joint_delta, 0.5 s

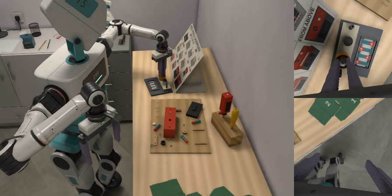R joints 125 69 -91 119 -63 111 -104, 330 -310 301, 0 0 -100, -36 -93 0, 128. L joints 112 105 -114 111 -96 89 -27, 294 529 73, 0 0 -100, -55 -83 0, 18. Torso joints 394. Base. Camera 722 -875 1094, -27 72 -64, 94 34 -3

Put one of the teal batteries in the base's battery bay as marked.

L502498517503507518503515 B500500500
